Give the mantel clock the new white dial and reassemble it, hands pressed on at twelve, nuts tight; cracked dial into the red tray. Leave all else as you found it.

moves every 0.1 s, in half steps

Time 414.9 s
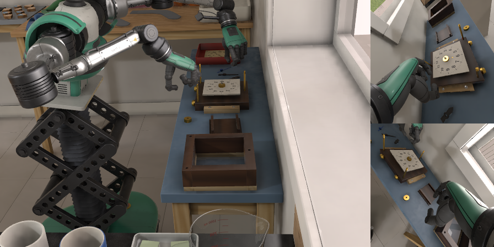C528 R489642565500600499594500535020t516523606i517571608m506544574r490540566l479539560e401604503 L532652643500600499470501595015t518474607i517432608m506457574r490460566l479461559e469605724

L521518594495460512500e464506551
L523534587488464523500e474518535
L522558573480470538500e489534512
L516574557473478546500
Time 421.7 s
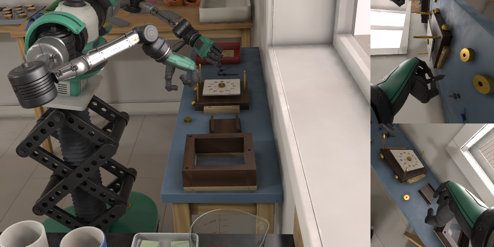C528 R489642565500600499594500535020t516523606i517571608m506544574r490540566l479539560e401604503 L525661664578562497493513599005t518468606i518440608m507456564r490458557l478459553e435613753

L487496500509510464500
L486496502512512464500
L486496502512512464500
L487498500509510464500
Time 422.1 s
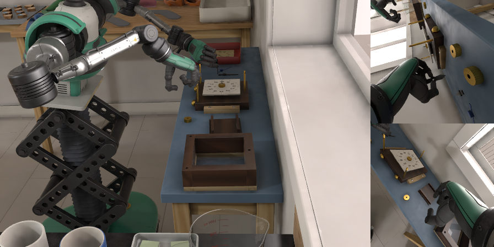C528 R489642565500600499594500535020t516523606i517571608m506544574r490540566l479539560e401604503 L522660664591541494503507600005t518468606i518440608m507456564r490458557l478459553e430617755

L488504502509510464500
L489510499510510468500
L493522501506506479500
L497528500e493526495
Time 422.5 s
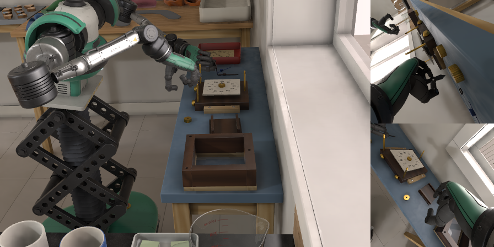C528 R489642565500600499594500535020t516523606i517571608m506544574r490540566l479539560e401604503 L520662664597524491509501600005t518468606i518440608m507456564r490458557l478459553e424624755

L500522500e500512497
Le502504499
hold
hold
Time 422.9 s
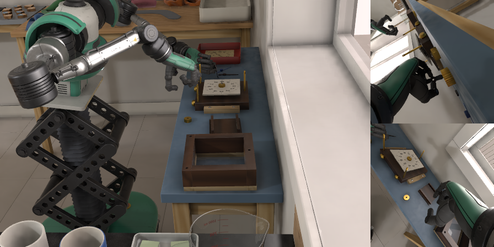C528 R489642565500600499594500535020t516523606i517571608m506544574r490540566l479539560e401604503 L521664664597524491509501600005t518468606i518440608m507456564r490458557l478459553e424626754

L498504501
L498508501
L498510501
L497508500
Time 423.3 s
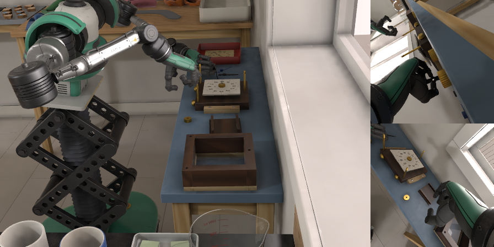C528 R489642565500600499594500535020t516523606i517571608m506544574r490540566l479539560e401604503 L520666665597524491509501600005t518468606i518440608m507456564r490458557l478459553e424627754

L493506501
L491504502
L491504502501500502500
L493506501501500504500
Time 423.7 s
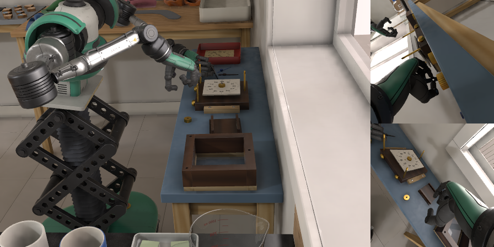C528 R489642565500600499594500535020t516523606i517571608m506544574r490540566l479539560e401604503 L518667665597524491509501600005t518468606i518440608m507456564r490458557l478459553e423626754

L493506501501500507500t499499500
L493506501502500509500t500498499
L493502501502500509500t500497500i500503500
L493502501501500510500t500497499
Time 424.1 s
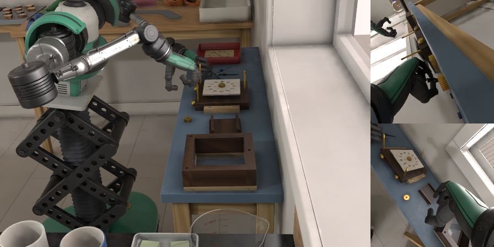C528 R489642565500600499594500535020t516523606i517571608m506544574r490540566l479539560e401604503 L517668665595530491509500600002t518467606i519443607m507456564r490458557l478459553e424623755

L493504501501500510500
L493506501501500510500t500497499i501504498m500500501
L493506501502500512500r500500501
L493506501500500513500
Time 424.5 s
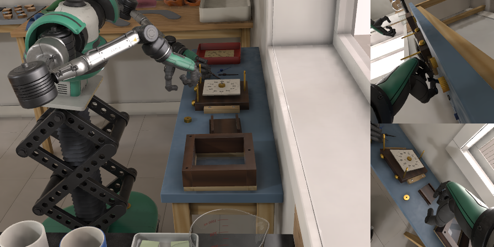C528 R489642565500600499594500535020t516523606i517571608m506544574r490540566l479539560e401604503 L515669665592538491509500600001t518466606i519443608m507456565r490458558l478459553e425620755

L493504501501500510500i501505498
L493506501501500510500
hold
hold
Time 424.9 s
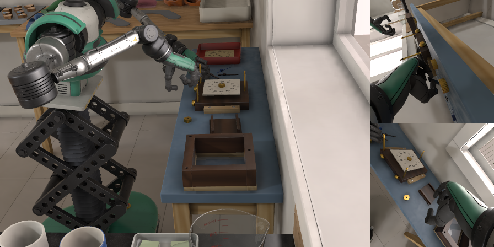C528 R489642565500600499594500535020t516523606i517571608m506544574r490540566l479539560e401604503 L514671665590543491509501600001t518466606i519443608m507456565r490458558l478459553e426618755

hold
L498502501501500510500
L498506501503500519500
L500506500504500523500
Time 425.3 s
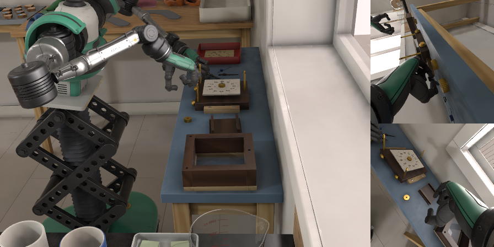C528 R489642565500600499594500535020t516523606i517571608m506544574r490540566l479539560e401604503 L514672665586550492509500600000t518465606i519445607m507456565r490458558l478459553e427616755

L499508498502500524500
L499506498502500527500t500496499i500502499m500500499r500500499
L500506500503500529500t499499501i499500502m500501509r500502508l501502507
L500506500503500529500t500497502i500501502
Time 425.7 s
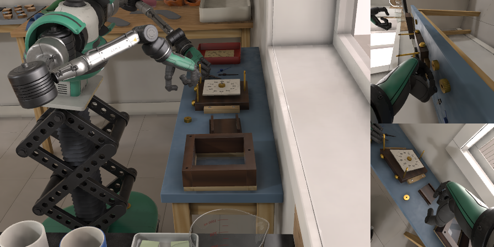C528 R489642565500600499594500535020t516523606i517571608m506544574r490540566l479539560e401604503 L514674665575566493509500600000t517462606i519448607m507457570r490459562l479461556e432611754

L500506500503500529500t500497501
L499504498501500520500t500496500
Lt500499499i500502499
Lt500496498i500505497m500500499r500500499l500500499
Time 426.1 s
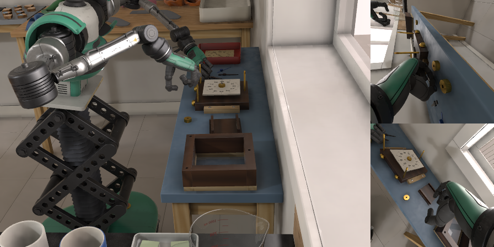C528 R489642565500600499594500535020t516523606i517571608m506544574r490540566l479539560e401604503 L513675665567574494509500600000t517460606i519448608m507457574r490460566l479461560e435609753

Lt501494496i501508495m500500497r500500497l500500497
Lt501493496r500500498l501500498
L500498500t501497497i501502497l501500499
Lt500506500i499491500m500500501r500500501l500500501
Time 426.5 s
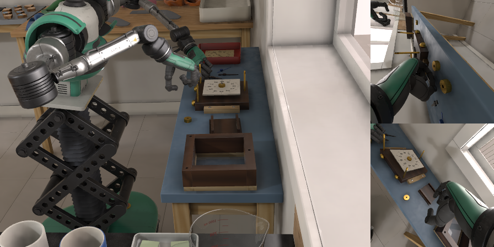C528 R489642565500600499594500535020t516523606i517571608m506544574r490540566l479539560e401604503 L513675665567574494509500600000t518460605i520449607m507457571r490460564l479461558e435609753

Lt500512501i498485501m499500502r500500502l500500502
L500498500t500512502i498486501
Lt500508502m500500502
L500496500t500503500
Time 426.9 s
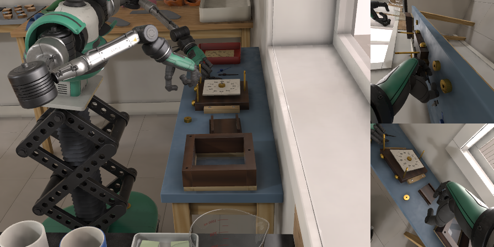C528 R489642565500600499594500535020t516523606i517571608m506544574r490540566l479539560e401604503 L513675665567574494509500600011t518472607i518434608m506457574r490460566l479461559e435609753

L500486500500500503500
L503478500499498508500
L506478500500498518500
L510484499501496526500e524480491
